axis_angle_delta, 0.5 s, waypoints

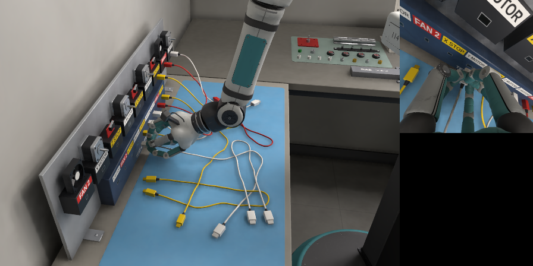R 750 -128 56, 83 -25 -50, -44 -85 -31, 9, tips 0 -11 141, 5 -2 138, 7 8 141, -2 15 143, -12 -12 143. Camera 723 708 688, -10 -80 -59, -99 14 -1

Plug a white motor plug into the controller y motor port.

position: 0.9 -0.6 -0.1; rotation: 0.68 0.56 -0.47 7.1; gripper: 0.0; thumb: 0.0 1.2 -0.7; index: -1.2 0.4 -0.9; middle: -1.2 -1.5 -1.3; ring: 0.8 -2.4 -1.7; little: 2.0 1.6 -1.6
